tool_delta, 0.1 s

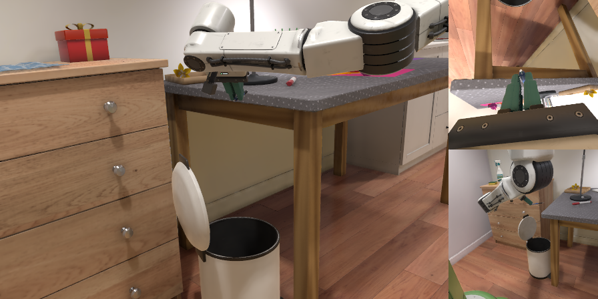R 24 143 977, 21 72 67, -95 -1 31, 10. Camera 919, -1 28 96, 100 5 0

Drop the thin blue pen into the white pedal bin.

R544501532489500489491
